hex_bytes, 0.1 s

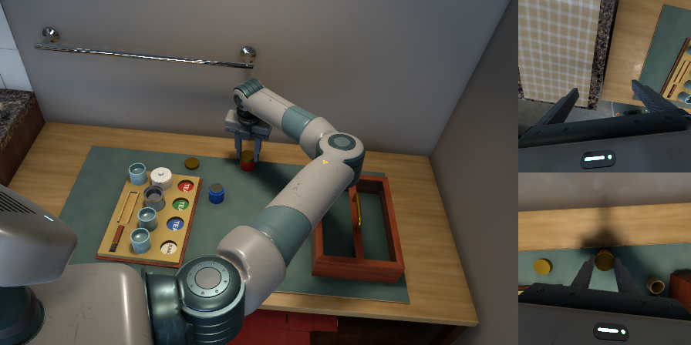R 38 953 963, 4 99 13, 97 0 -25, 44. L -677 735 720, 0 100 0, 96 0 27, 128. Base. Camera 1015, 6 73 68, 100 -8 0

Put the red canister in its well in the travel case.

8078007D4800800800BB0800800800800800800000800800800
